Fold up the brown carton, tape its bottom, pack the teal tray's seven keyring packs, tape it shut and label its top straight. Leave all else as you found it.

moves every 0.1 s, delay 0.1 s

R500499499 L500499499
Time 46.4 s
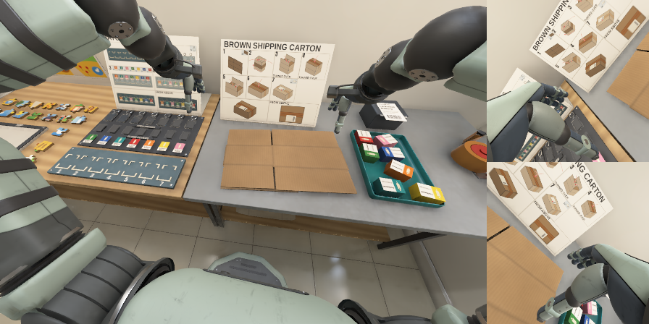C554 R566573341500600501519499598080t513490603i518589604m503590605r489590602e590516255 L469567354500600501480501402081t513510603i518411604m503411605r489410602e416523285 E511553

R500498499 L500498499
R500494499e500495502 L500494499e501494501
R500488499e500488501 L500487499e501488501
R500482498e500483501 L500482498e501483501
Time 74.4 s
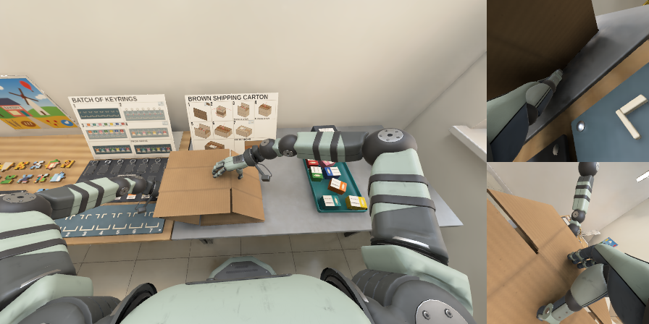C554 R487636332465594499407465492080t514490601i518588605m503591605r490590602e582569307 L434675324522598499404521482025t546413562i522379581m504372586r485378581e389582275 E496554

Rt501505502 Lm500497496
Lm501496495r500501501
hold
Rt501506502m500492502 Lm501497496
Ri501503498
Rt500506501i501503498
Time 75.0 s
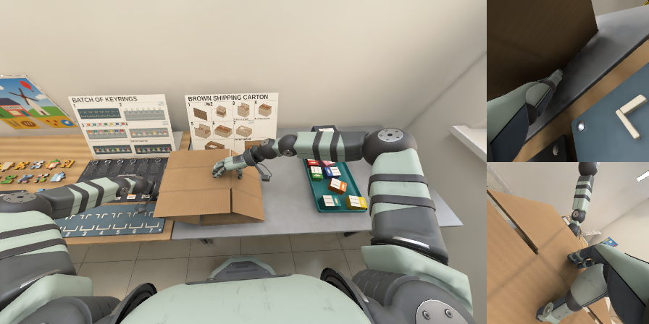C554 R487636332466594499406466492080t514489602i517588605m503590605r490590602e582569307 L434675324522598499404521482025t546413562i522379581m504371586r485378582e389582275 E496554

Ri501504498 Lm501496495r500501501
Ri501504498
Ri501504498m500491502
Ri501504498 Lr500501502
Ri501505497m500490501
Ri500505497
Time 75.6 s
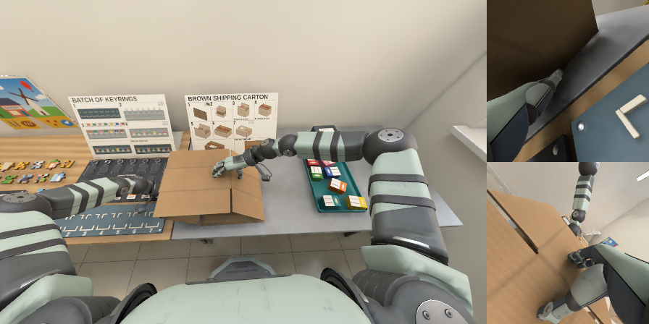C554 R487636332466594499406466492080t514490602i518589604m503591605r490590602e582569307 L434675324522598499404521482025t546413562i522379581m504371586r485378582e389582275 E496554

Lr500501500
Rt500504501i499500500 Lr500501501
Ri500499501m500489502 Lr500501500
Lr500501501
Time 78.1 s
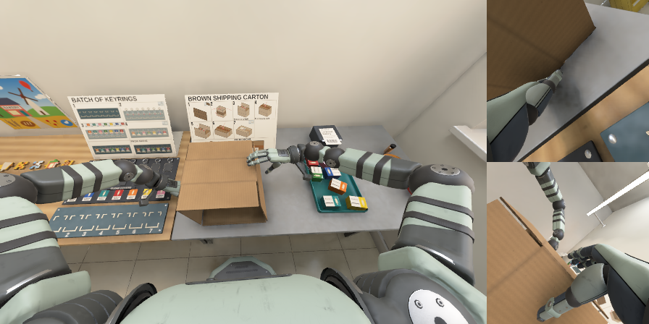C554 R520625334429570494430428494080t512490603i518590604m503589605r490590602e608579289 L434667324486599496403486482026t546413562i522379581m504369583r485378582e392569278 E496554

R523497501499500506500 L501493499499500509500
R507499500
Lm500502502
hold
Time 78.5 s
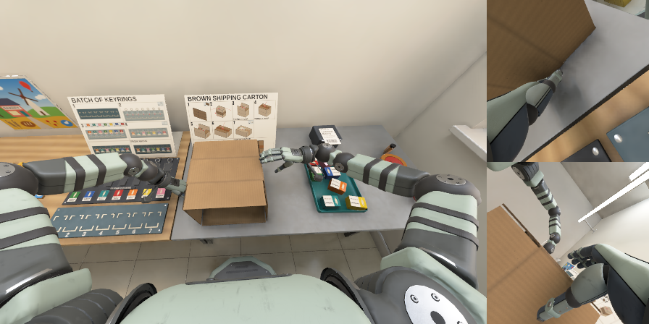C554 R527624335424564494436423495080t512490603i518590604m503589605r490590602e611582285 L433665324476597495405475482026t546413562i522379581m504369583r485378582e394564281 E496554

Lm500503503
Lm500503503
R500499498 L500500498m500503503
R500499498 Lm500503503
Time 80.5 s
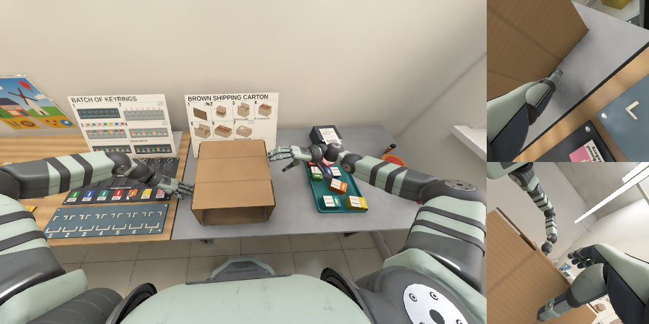C554 R536621335421561492439421499080t512490603i518590604m503589605r490590602e614583282 L425660323477597496404477484024t546413562i522379581m504374587r485378582e392562277 E496554

R508508502478507508500 L492491499500501496500
R503511502474509509500 L496493500500500496500
R501512500473510509500 L497494500501500496500m500499500
R502512499473510508500e500523487 L498494498501500495500
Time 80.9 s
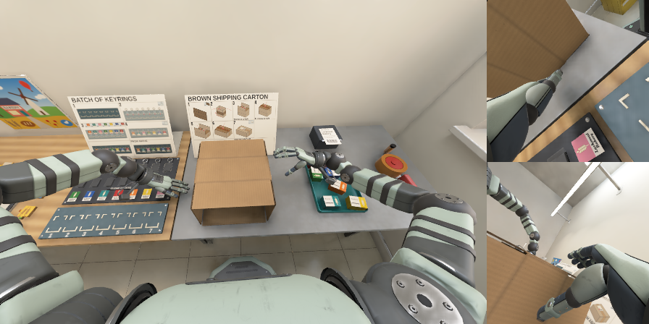C554 R539625336412544483452421538080t512490603i518590604m503589605r490590602e614594277 L422656323484599497403483485025t546413562i522379581m503371585r485378582e388560272 E496554

R502512499473509508500e500521486 L498494498501500495500e496505493
R501512500473509509500 L498494499501500495500
R500512500473509509500 L498494499501500496500
R501512499473509509500 L498494499501500496500
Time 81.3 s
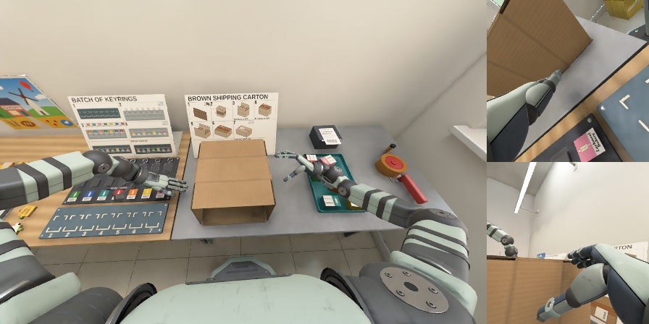C554 R540629336406527481467435569080t512490603i518590604m503589605r490590602e615601272 L422654323490600498402490485025t546413562i522379581m504371586r485378582e387562270 E496554

R502512499473510508500 L498494499501500495500
R501512499473510508500 L498494499501500495500
R501511499473509508500 L498494499501499495500
R501510498476508508500 L498494499500500496500
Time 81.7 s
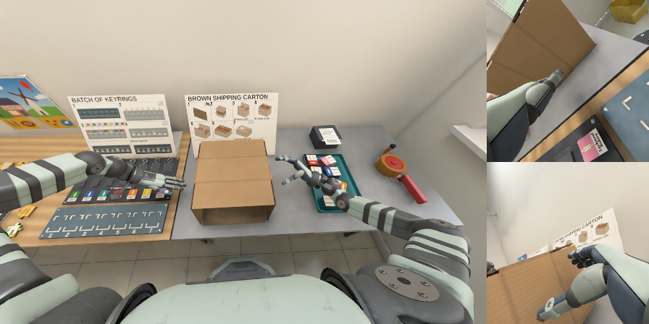C554 R540635337401505489488471595080t512490603i518590604m503589605r490590602e616604266 L421651323498600500401498484025t546413562i522379581m504371586r485378582e384562266 E496554

R500505498487505504500 L499496499500500498500
R500501499496501501500
hold
hold
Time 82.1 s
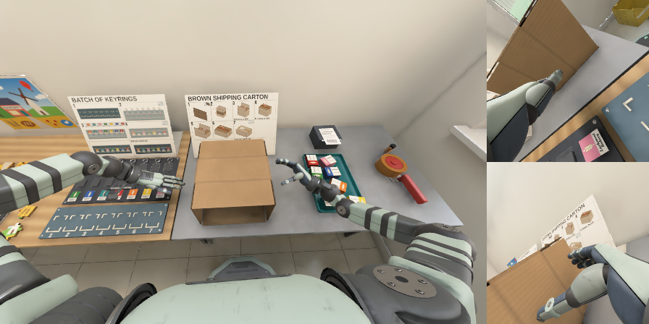C554 R540636337400500492493483598080t512490603i518590604m503589605r490590602e617604265 L421650323500600500401500484025t546413562i522379581m504371586r485378582e384562266 E496554

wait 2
Lt501500500i500499499
Lt512510506i499504505m500503503r500501501
R500500499 Lt520532520i498515514m500514511r501506506
Lt508557534i496524519m500527516r502512511
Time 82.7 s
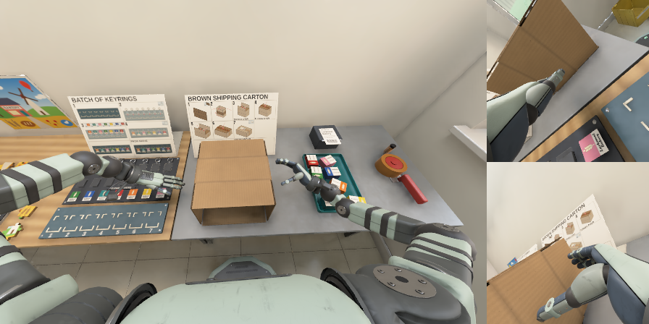C554 R540636337400500492492483598080t512490603i518590604m503589605r490590602e617604265 L421650323500600499401500484028t552417566i522381584m504373588r485379583e384562266 E496554

Lt476575537i497524516m500528514r503521516
Lt450570523m500525508r503525514
Lt459544509i499510505
Lt474523498r501510504
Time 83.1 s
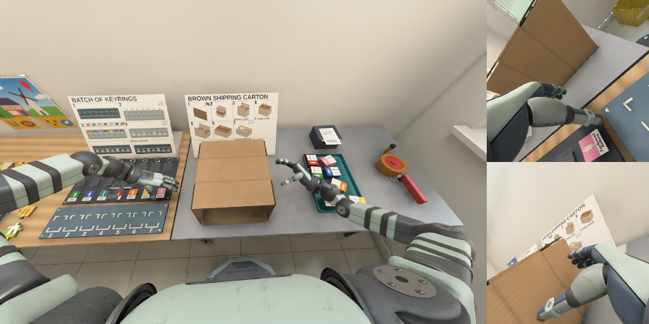C554 R540636337400500492492483598080t512490603i518590604m503589605r490590602e617604265 L421650323500600499401500484077t530496606i518407602m504406604r488403600e384562266 E496554

Lt490509498r501504501
Lt494505499
hold
hold
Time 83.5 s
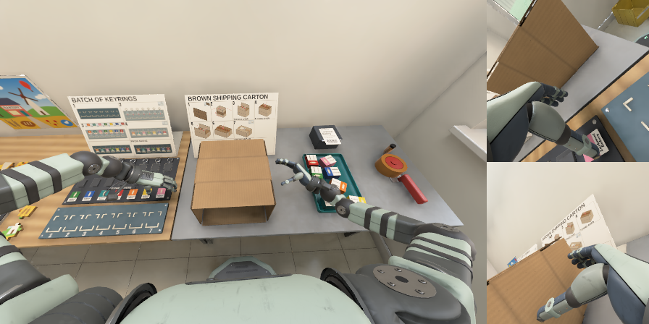C554 R540636337400500492492483598080t512490603i518590604m503589605r490590602e617604265 L421650323500600499401500484081t513511603i518410604m504410605r490410602e384562266 E496554

hold
hold
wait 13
R500500498499501500500t500506501i500494501m500498500r500498500 L505497501494493491500t500496502i500502501m500503501r500503500
R499500497498501500500t500509501i500490501m500495500r500494500 L509495503487486483500t500493501i500506501m500507500r500506500
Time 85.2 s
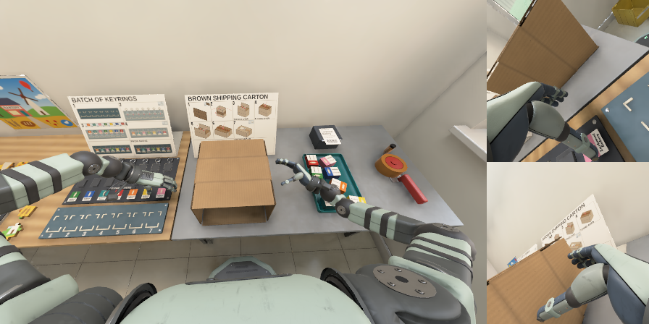C554 R540636337400500493493483598080t512490603i518589604m503589605r490590602e617604265 L421650323502600498401501483081t512511603i518411604m504410605r490410602e384562266 E496554

R499501497498500500500t500511501i500489501m500491500r500491500 L510494504484483481500t500490501i500509501m500510500r500509500
R499501497498500500500t500511500i500490500m500490500r500490500 L510494504484482480500t500489501i500510501m500511500r500510500
R499500497497501500500t500510500i500494500m500489500r500490500 L511495503485482480500i500510500m500511500r500511500
R499500497497501500500t500504500i500495500m500489500r500489500 L511495502485483480500t500496499i500510500m500510500r500506500
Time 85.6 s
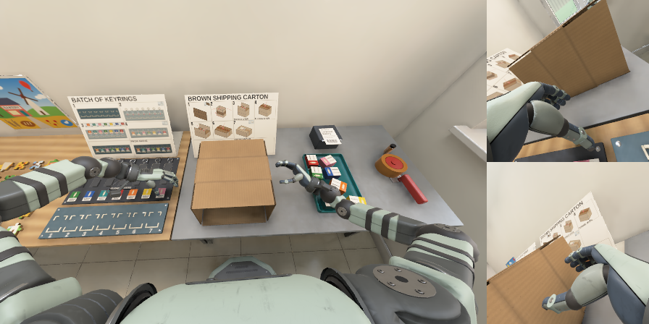C554 R540637336400500493494486599061t513503605i518576605m503579605r490579602e617604264 L427647324533592480413522456065t513499606i518421606m504421605r490421602e384569266 E496554

R499501497498500499500t500504500i500495500m500495500r500495500 L510495502485483480500t500497498i500503500m500505500r500505500
R499501497498500499500m500496500r500496500 L510496502485483480500t500495499i500503500m500504500r500504500
R499500498497501500500t500508500i500497500m500499500 L511496502484483480500t500496500i500502500
R499500497497501500500t500501500 L511496502484482480500t500497500i500502500
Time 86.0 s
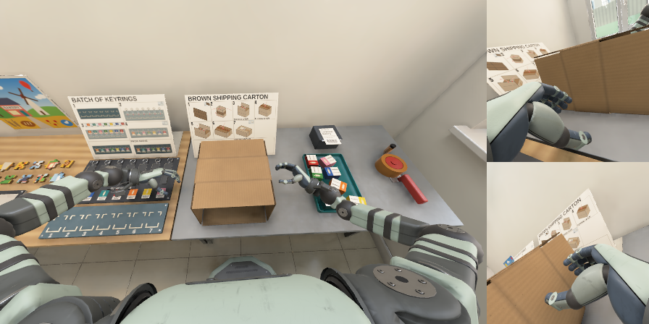C554 R539637335400500494494490599050t513508605i518570605m503572605r490572602e618603264 L432645326565571472436531430052t513493604i518428606m504429605r490428602e382580262 E496554

R499501497498500500500m500499500 L512496501485482481500t501488499i500507499m500504499
R499501497498500500500 L512496500485482481500t500499500i500501500m499500500
R499500497497501500500m500499500 L513496501484483480500
R500500497497501500500 L513497501484483480500
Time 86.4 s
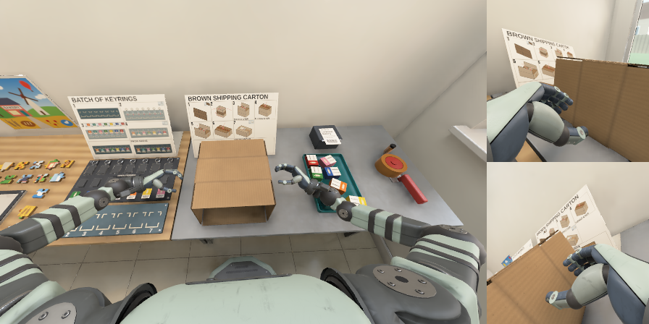C554 R539638334400500495495494600048t513509605i518570605m503571605r490571602e618602263 L438642327588543479466526410043t513487604i518432605m503431605r490429602e380589256 E496554

R500501498498500500500 L513497500485482480500m500499500
R498501498498500500500 L513497500485482480500
R494504497498500500500 L516500500486485482500
R490507497498501500500 L520504500489488486500
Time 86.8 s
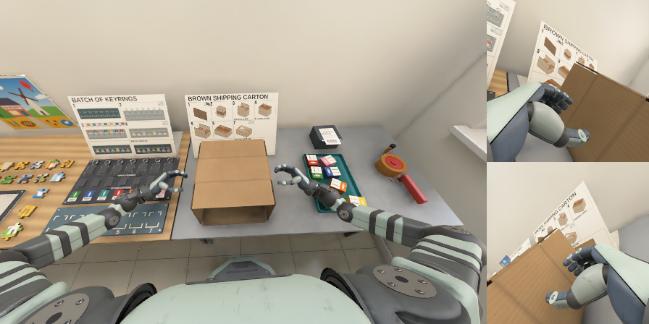C554 R538639334400500496496498600048t513509605i518570605m503570605r490571602e619602263 L444640328599511497496509401048t513491605i518430606m503430605r490429602e381596250 E496554

R484510497 L523507500493492491500e506517499
R479509497 L524508500497496496500
R480505498e492512504 L522506500
R483501499e494508503 L518501500
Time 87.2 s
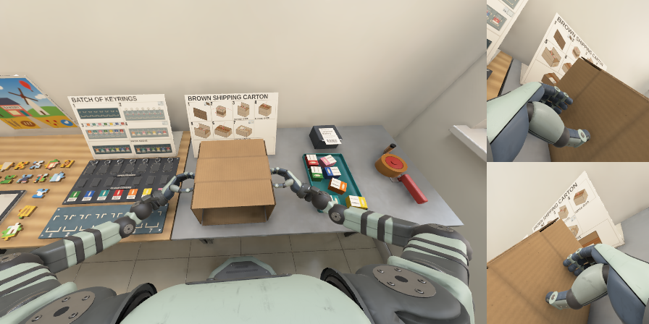C554 R530642333400500496496500600048t513509605i518570605m503570605r490571602e616607265 L454643329600500507507500400048t513491605i518430606m503430605r490429602e383603250 E496554

R490500498e496504502 L511500499
R494499497500499500500e498502501
hold
hold
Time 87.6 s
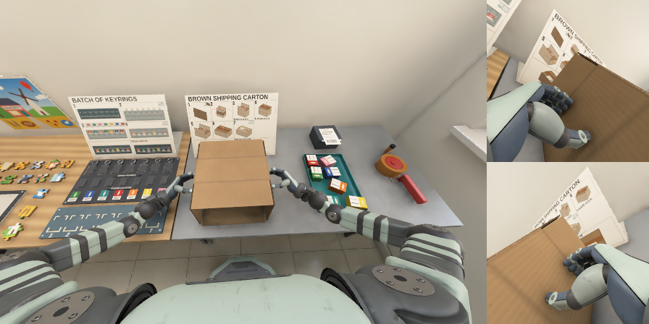C554 R529643333400500496496500600049t513508604i518570605m503570605r490571602e615608265 L456643329600500506506500400049t513492604i518430606m503430605r490429602e384604251 E496554

R496481497493500500500t499501500 L507481497494500499500
R499463497486499499500 L508463495486499499500
R503460495481497498500 L512460491480498498500t500498501
R506467493476497498500i499500500 L515466487476497498500
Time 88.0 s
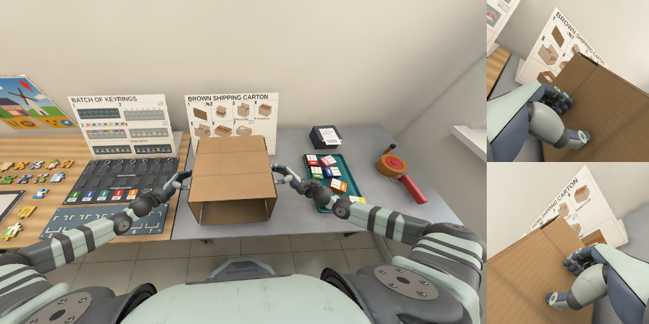C554 R530632333400501494495518598049t512508604i518570605m503570605r490571602e621597263 L457632327600500508507482402050t512493604i518431606m503430605r490429602e379594247 E496554

R507473493472497498500m500499500 L516472485473496498500t501497500
R507477494471496497500t501501500 L517478485472496498500t502498500
R507482495471496496500 L516483486471496497500t502493500i500504500m500502500
R507486494472496496500i501500500 L516487487471496497500t502499500i500499500m500500501
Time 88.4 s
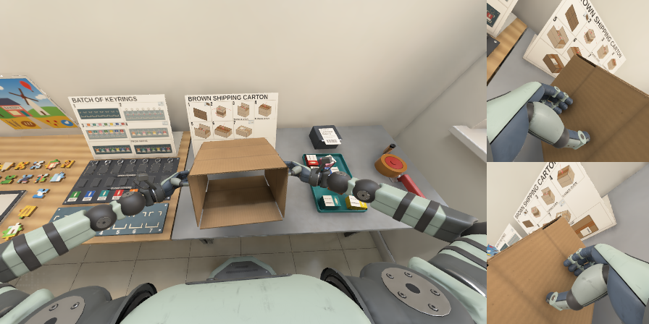C554 R534623331401501490492552585048t512509604i517570605m503570605r490571602e624587261 L462623323599500512510448415050t511493604i518431606m503430605r490429602e376586243 E496554

R506490494472496496500 L515490487471496497500t502499500i500499500
R506493494471496496500 L515494486471497496500m500499500
R506497494471497495500t500500501e494501516 L515498486472497496500t502499500
R506501494472497495500i500499501 L515502487472497496500e504503517
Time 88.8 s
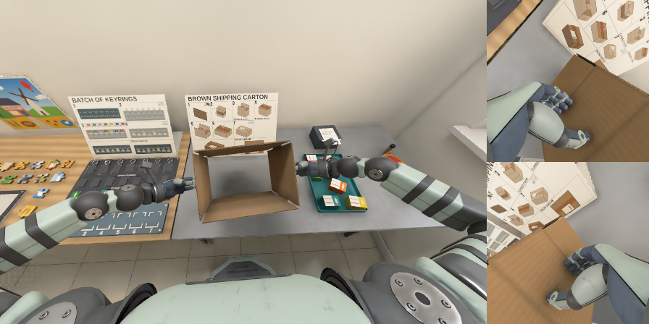C554 R539620330401501485493583555048t513510604i518571605m503570605r490571602e624582263 L467620317599500516509417445049t512492604i518430606m503430605r490429602e376582244 E496554

R506507493471496495500m500499501 L514506488471497495500e505508518
R505510495472496494500i500499500 L513511488471497495500e506507520
R502515496475497494500t501498500 L510516491475498496500
R500519496480498495500m500500499 L508519493480499497500
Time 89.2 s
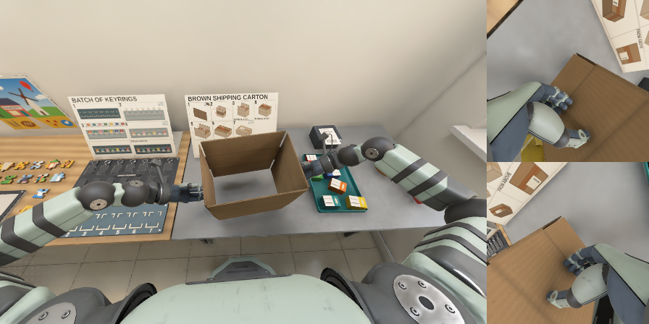C554 R543624328402501480498599516046t512511605i518570606m503570606r490571602e620583271 L471624313598500521504401484048t513491604i518430606m503430605r490429602e377583250 E496554

R498518496488499497500 L506519495487499498500
R497515497495499499500t500498500 L504516497
R497509497t500498500i500501500m500501500 L504509498t500500501
Rt500497500 L503503498499501501500
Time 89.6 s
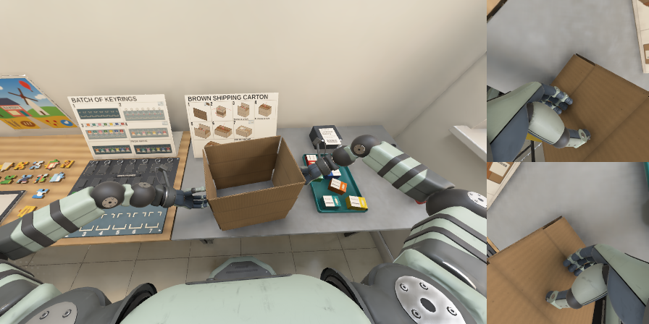C554 R543632327402501479501600500047t513510605i518569605m503569605r490571602e616585278 L472632311598500522500400500048t513491604i518430606m503430605r490429602e379586253 E496554

L503500499
hold
R498498499t501496500i500503500m500501500r500501500 L501499499t499502500i500497500m500498500r500498500
R506496501t501491500i500507500m500505501r500505500 L493497497t499504500i500496500m500496500r500496500
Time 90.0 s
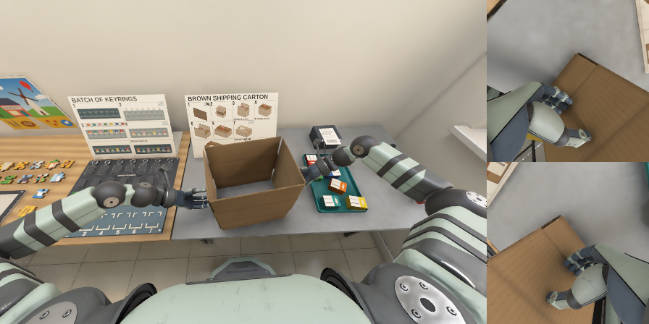C554 R544633327402501479501600500048t512509605i518569605m503570605r490571602e616586278 L472633311598501522501400500049t513492605i518430606m503430605r490429602e379586254 E496554

R516494503503500500500t500487499i499511499m500508500r500508500 L483495496503500501500t499505500i500496500
R518490502511500502500t500489499i500510500m500511500r500510500 L480491499511500503500
R514486501519500504500t500491500i500508501m500511500r500510500 L484486503519500505500t500501500
R511482500525500506500t500495500i500506500r500507500 L488481507525501506500
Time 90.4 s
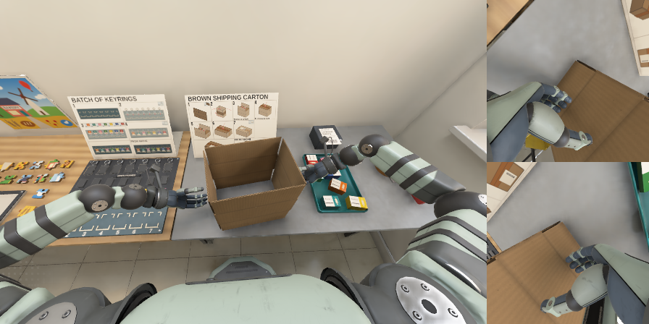C554 R550629328402501479498599516074t513495604i518583605m503581605r490582602e620583273 L465629312598501522505401485057t512496605i518426606m503426605r490425602e377582246 E496554

R508480500528500507500i500502500 L490480510529501506500
R507480500530501507500 L491480511530500506500
R506479500530501507500 L491480510530500506500
R506479499530500507500 L492479509530500506500
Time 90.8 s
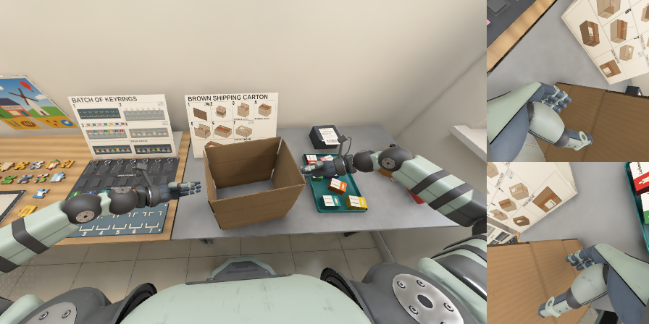C554 R553620329402501479489582557078t513493604i517582606m503585605r490585602e626580259 L461620317598501522513418444057t513496605i518426606m503426605r490425602e375579239 E496554

R505480499530500507500 L494480507530500507500
R503480499530500508500 L496480506530500507500
R502479499530500508500 L497480504530500506500
R502479499530501507500 L498480503531500506500
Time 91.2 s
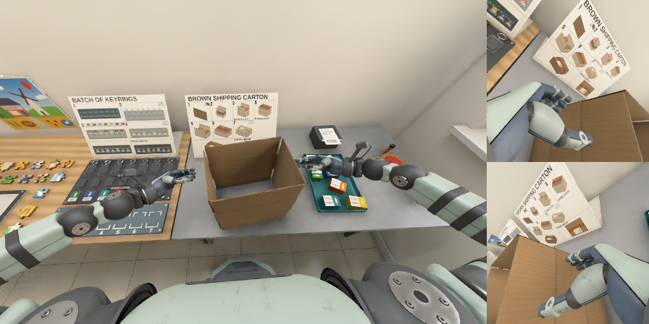C554 R555612329402501479483552584078t513493604i517582606m503585605r490585602e627577252 L459612320598501522519448417057t513496605i518426606m503426605r490425602e375578236 E496554

R502480498530501507500 L498480503531500507500
R501480498530500508500 L498480503530500507500
R501479498530499507500 L498480503530501506500
R499480500529497505500 L501481501528504508500
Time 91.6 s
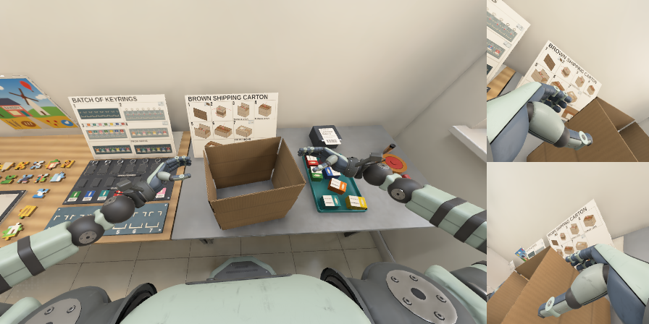C554 R555604328402501480480507598078t513493604i517582606m503585605r490585602e628577249 L458604321597501522522492403057t513496605i518426606m503426605r490425602e375580236 E496554

R496482501527494501500 L504482498525506511500
R491484503525489494500 L509483495520511516500
R486485505523485489500 L513484492516515520500
R484485506522484487500 L514486490514516522500
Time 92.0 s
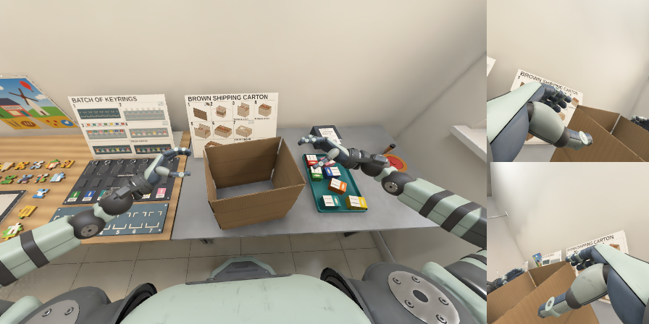C554 R553597329406514470467470590078t513493604i517582606m503585605r490585602e627580254 L461597320598514512507529405057t513496605i518426606m503426605r490425602e375580238 E496554

R484485505522484486500e491501527 L515486489514516522500
R485485505522484485500e489497530 L515485489514516522500
R485485504523484485500 L516485489513516523500
R484485504523484485500 L516486489513516523500
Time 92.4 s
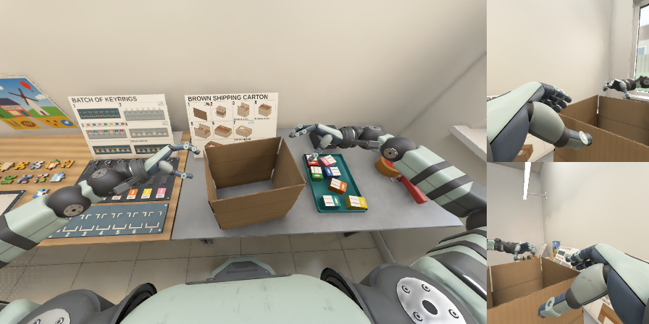C554 R546591332424549458436453561078t513493604i517582606m503585605r490585602e622578269 L469591314587550494468546418057t513496605i518426606m503426605r490425602e375577241 E496554

R484486504522484485500 L517486489514516522500e505499527
R483486503522484485500 L517486489514516522500e508498531
R482487503523484485500 L519487488513516522500
R475491501522483485500 L528490488511515523500
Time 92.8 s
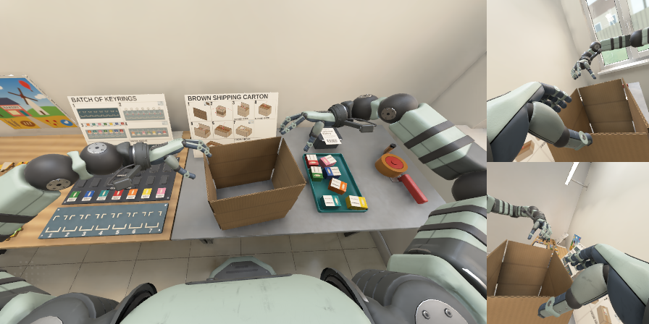C554 R540586334445574462417454532078t513493604i517582606m503585605r490585602e616569280 L475587310566574489438546436057t513496605i518426606m503426605r490425602e377575249 E496554

R467496499520482485500 L537495489510514523500
R461499498519481485500 L543499490509513523500
R457501497519480485500 L547502490508512522500
R456502496519480485500 L549502490508511522500e559462555
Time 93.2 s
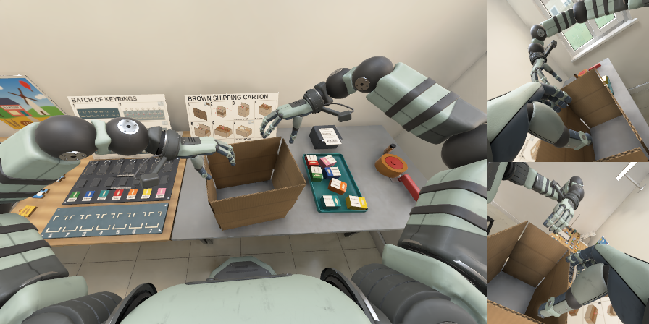C554 R526586334473593476405471495078t513493604i517582606m503585605r490585602e602552290 L490586306535593491414528458057t513496605i518426606m503426605r490425602e388566272 E496554

R457503495518481486500 L548502489508511522500
R463507494515483488500 L542506490507510519500
R472513495512487490500 L533513491505508514500
R484521497508493494500 L519521495503505508500
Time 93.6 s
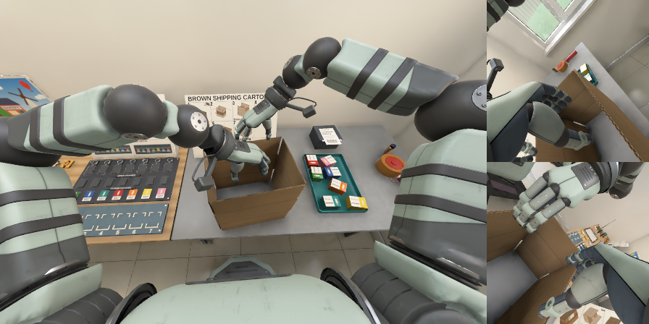C554 R508590333498600498407498462078t513493604i517582606m503585605r490585602e578537297 L510590302502600499403502475057t513496605i518426606m503426605r490425602e418547293 E496554

R494527498e496513509 L506527498
R498527502 L501527496
R498522508 L501522491e500516506
R497513515 L503513483
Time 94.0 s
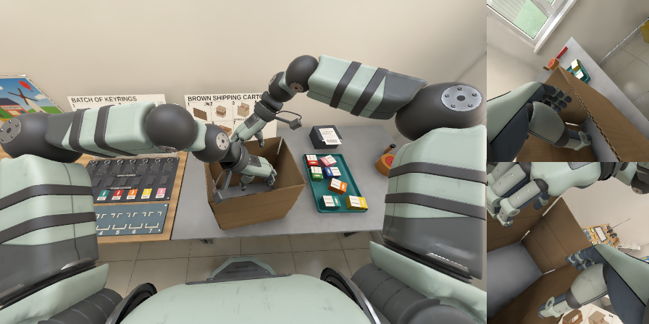C554 R506601335500600500408500461078t513493604i517582606m503585605r490585602e577542301 L512601300500600500403500477057t513496605i518426606m503426605r490425602e421552296 E496554

R496504519 L504505477
R496499516 L503499479
R497497509t498500500r499500500 L502496487t501498500i500501500m500501500
R500490497t496500500r498500500 L500490500t502492500i501505500m500503500
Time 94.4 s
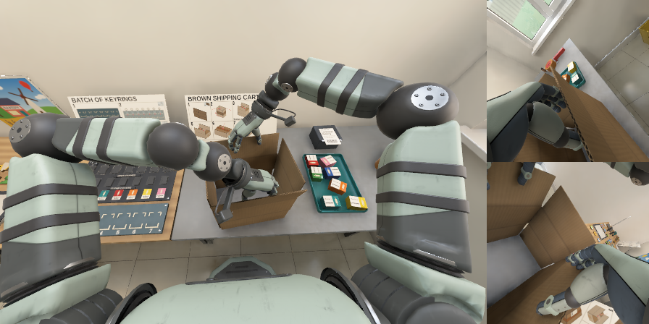C554 R505602342500600500408500460077t517494604i517582606m503585605r492586602e570542303 L513602293500600500403500476057t510495605i516426605m503426605r490425602e423550296 E496554

R503482487t494499500 L498483510t503486500i502508500m500504500
R503468486t494499500r497500500 L498469511t502487499
R502459489 L498459508t502495499i501503500m500501500e499483492
R501471492t497500500 L498471503t500506500i500498500m500501500r500505500
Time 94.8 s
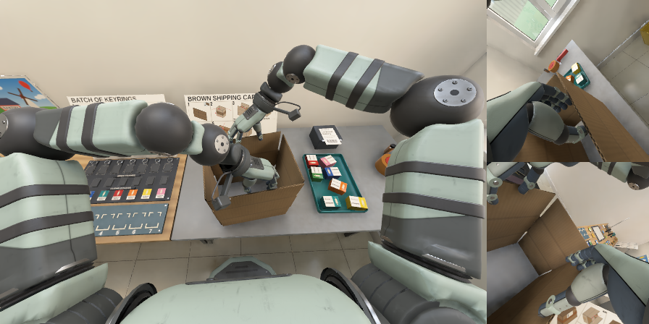C554 R506592338500600500408500460077t512493604i517582606m503585605r489586602e573538300 L512592297500600500403500477039t513483604i517433605m503430605r490425602e422547294 E496554

R500490496t501500500r501500500 L499490500t500511500i500494500m500497500r500501500
Rr501500500 Lt500511500i500493500m500496500r500499500
Rt502500500 L500500501t500507500
R500499499
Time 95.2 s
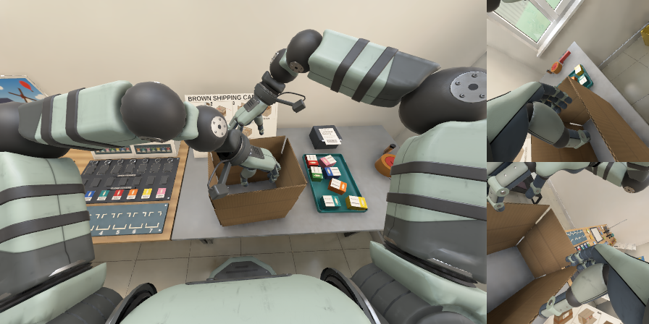C554 R506588337500600500408500461077t512494604i517582606m503585605r489586602e573535298 L512588298500600500403500477055t513494604i518426606m503427605r490426602e422544293 E496554

hold
L500499497
hold
hold
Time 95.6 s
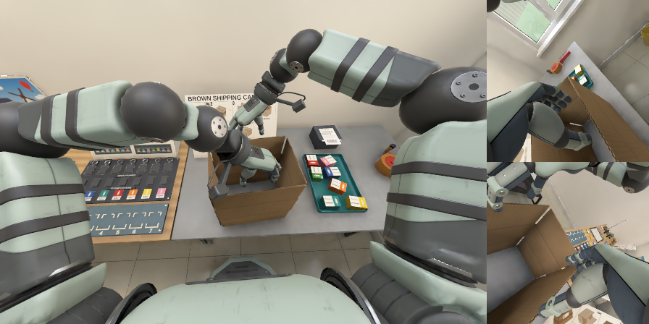C554 R506587337500600500408500461078t512493604i517582606m503585605r490586602e573535298 L512588298500600500403500477057t513496604i518426606m503426605r490425602e422544293 E496554

hold
Rt500499500i500504499
Rt500493498i500511496m500505498r500502499
Rt500485493i500519490m500513494r500509496
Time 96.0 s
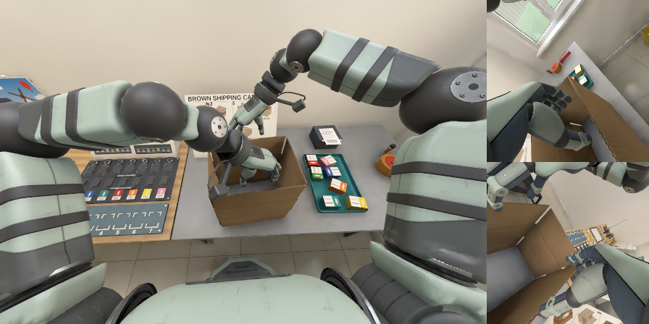C554 R506587337500600500408500461079t512493604i518584606m503585605r490586602e573535298 L512588298500600500403500477057t513496604i518426606m503426605r490425602e422544293 E496554

Rt499480488i500525485m500521489r500516492
Rt499482487i500516489m500520488r500518490
Rt500489490i500510491m500513491r500517489
Rt501495495m500506495r500510493
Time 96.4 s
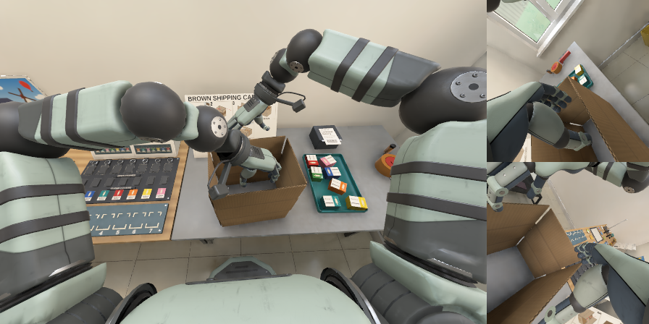C554 R506587337500600500408500461080t512472592i518607593m503607594r489603593e573535298 L512588298500600500403500477057t513496604i518426606m503426605r490425602e422544293 E496554

Rr500505496
hold
R508499497498502502500r500501499 L487499500499498500500t500496500i500503500m500504500r500504500
R521498494495506505500 L465498502496496500500t500493500i500506500m500507500r500507500
